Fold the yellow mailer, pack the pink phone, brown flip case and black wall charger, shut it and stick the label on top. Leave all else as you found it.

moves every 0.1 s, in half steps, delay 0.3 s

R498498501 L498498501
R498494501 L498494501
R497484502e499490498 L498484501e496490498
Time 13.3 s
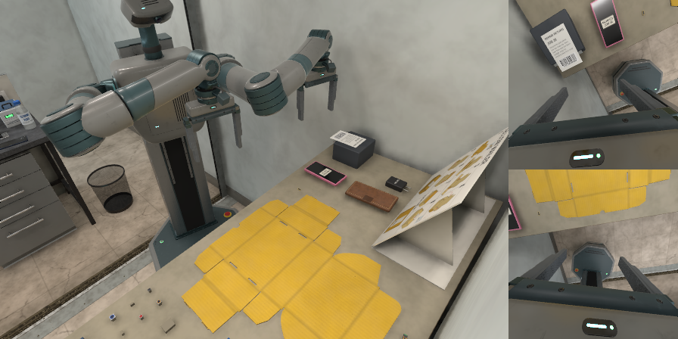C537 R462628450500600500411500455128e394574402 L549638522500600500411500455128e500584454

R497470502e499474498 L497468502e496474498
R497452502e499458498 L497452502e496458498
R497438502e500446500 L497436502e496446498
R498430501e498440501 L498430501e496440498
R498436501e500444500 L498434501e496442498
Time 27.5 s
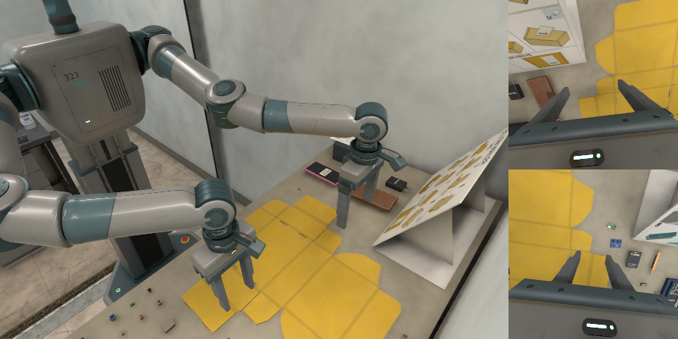C537 R477657348505600495428500431061e389578344 L555649400500600500428500431119e476580434

Le523528528
Le526526529
Le527524530
L497498502e527520530
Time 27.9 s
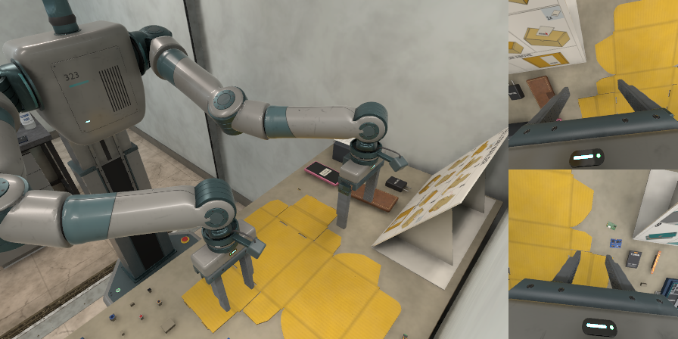C537 R477657348505600495428500431061e389578343 L555649400500600501428501431119e477586436

Le528518532
Le529516534
Le529514534
hold
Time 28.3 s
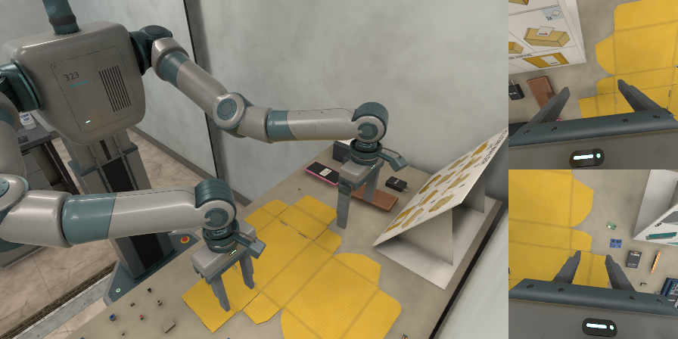C537 R477657348505600495428500431061e389578343 L555649400500600501428501431119e479592440

hold
hold
hold
hold
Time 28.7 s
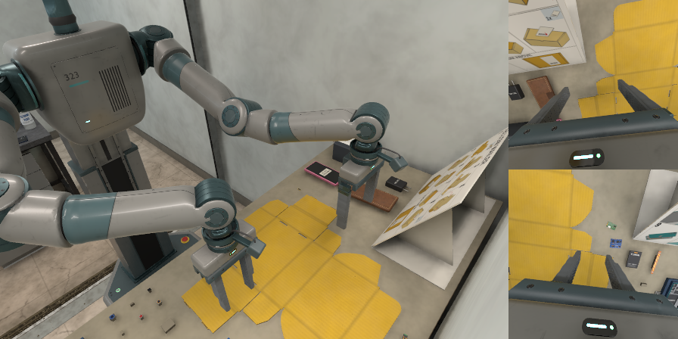C537 R477657348505600495428500431061e389578343 L555649400500600501428501431119e482595444

hold
L499496503499498498500e513494508
L507492503498494497500e512494511
L514486503496490493500e516498513
L524480501492486491500e519498519
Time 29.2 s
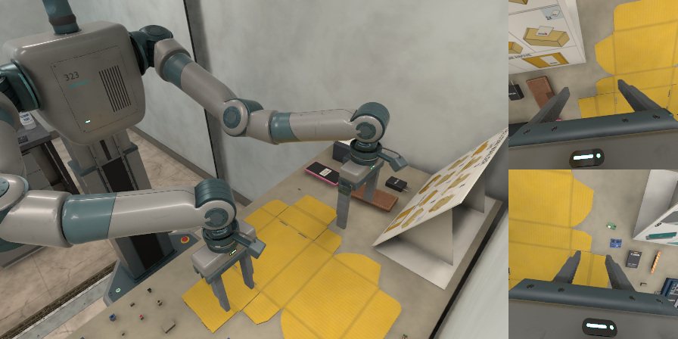C537 R477657348505600495428500431061e389578343 L555650399500600500428500431119e483596444

L533472500487480487500e519504519
L540464500485476484500e524508525
L546458497481474481500e524512530
L546450494480474480500e528514536
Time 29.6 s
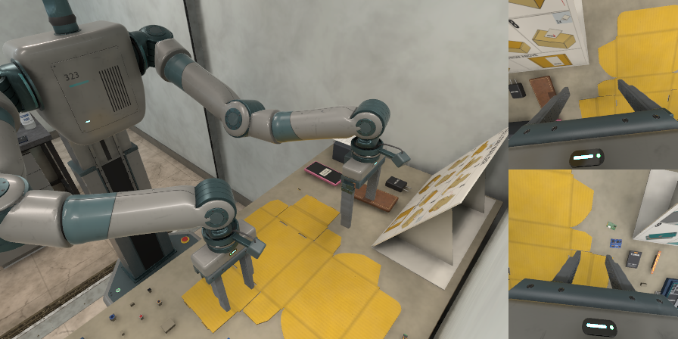C537 R477657348505600495428500431061e389578344 L557648399503600499431501428119e484597446

L544442490477476479500e530516542
L538434489476478478500e534518549
L528430489476482478500e536520555
L516428487477488479500e538518561
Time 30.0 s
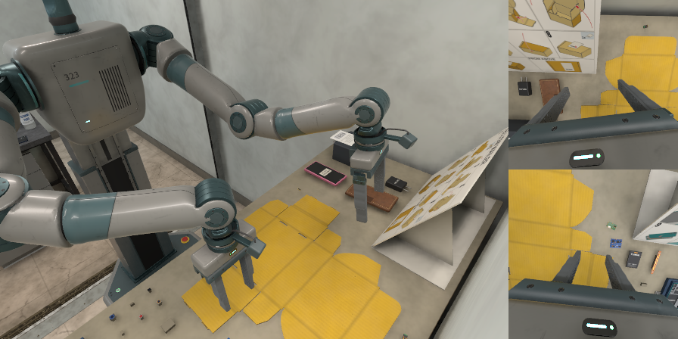C537 R477657348505600495428500431061e389578344 L565641398514598490443500418119e487600450

L500434488480494480500e540518565
L478446488484502482500e541518571
L455462489488508486500e540518579
L431484490493514490500e539516582
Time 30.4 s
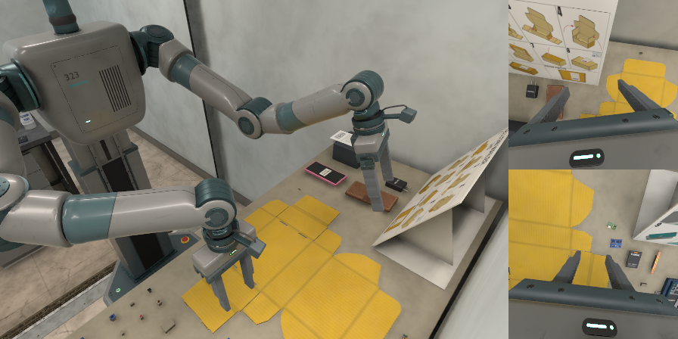C537 R477657348505600495428500431061e389578344 L570631396528594480451496413119e492604459

L410508494498518497500e536516581
L394534502504522502500e532514582
L379556512508524509500e528514580
L370574525512524511500e524514577
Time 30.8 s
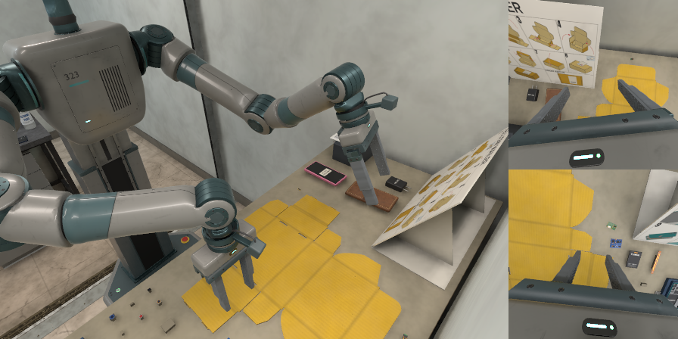C537 R477657348505600495428500431061e389578344 L564625394535590473448495415119e498608471

L366584537515522516500e522510574
L367592549519520519500e519508569
L374590556520518520500e516504561
L385584561519516519500e512504552
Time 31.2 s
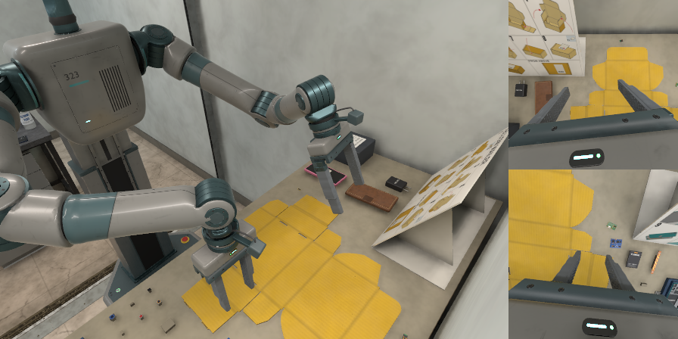C537 R477657348505600495428500431061e389578344 L546633396530592473438497421119e502611484

L401574560518514517500e510504544
L416560555517512515500e506502534
L436546544513508513500e505500523
L456528531511506510500
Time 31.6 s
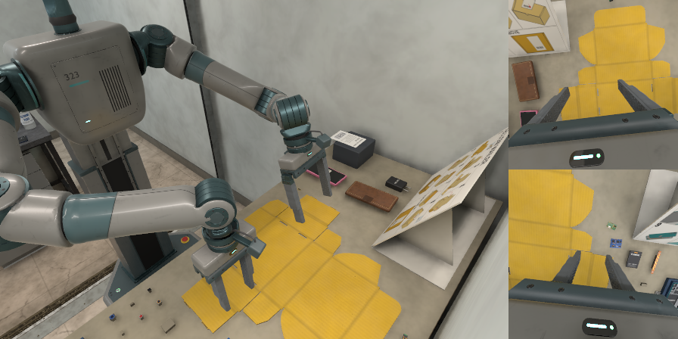C537 R477657348505600495428500431061e389578344 L529646403521596480432499427119e505612496

L476516518506502506500
L488504508
hold
hold
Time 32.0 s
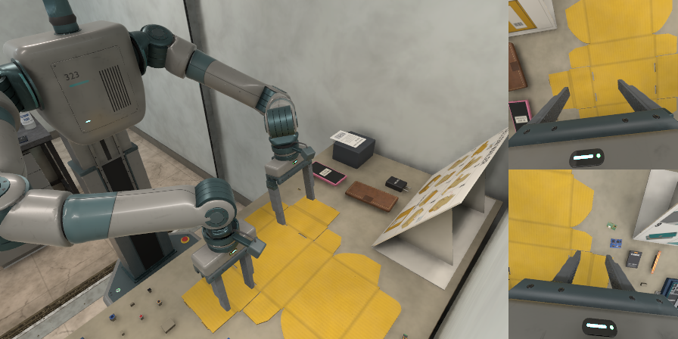C537 R477657348505600495428500431061e389578344 L517655411513598487428500430119e506613501

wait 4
L499498498
hold
hold
L497496499
hold
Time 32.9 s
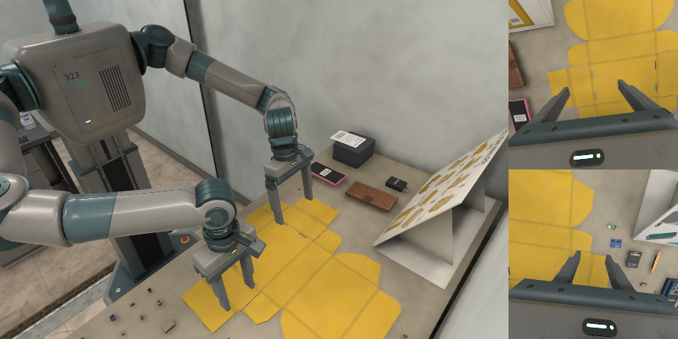C537 R477657348505600495428500431061e389578344 L517656411512598488428500430119e506613501

hold
R499530491501500502471 L496528501
R501564483502500503460 L494558499
R504594476505500504464 L493586497500502500500
R504602476506500506480 L494594494
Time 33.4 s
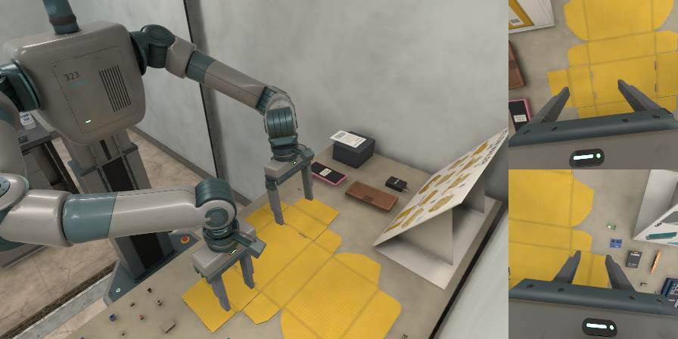C537 R477657348505600495428500431058e389578344 L517656411512598488428500430119e506613501

R505590482505500504500 L495584496
R505574492505500504500 L494572499
R506546501 L496558501
R507524507 L496548501
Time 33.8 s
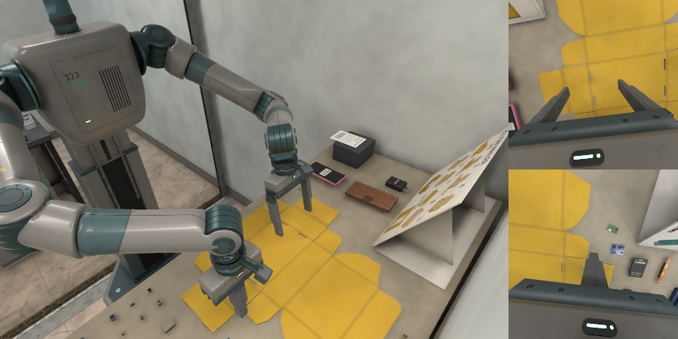C537 R478671344502600498428500431000e392585347 L516668410512599488428500431119e504617502

R509508511 L497530499
R509502511 L497520499
R508500509
R506498506
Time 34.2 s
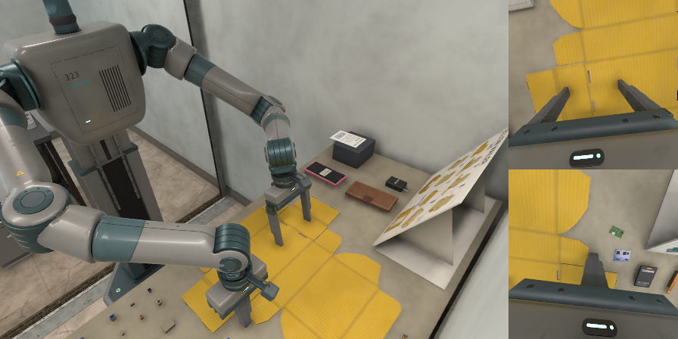C537 R479678344500600500428500431000e396590351 L516677410512598487428500431119e501622503

R506492506
R506486506
R506478506
R507472507
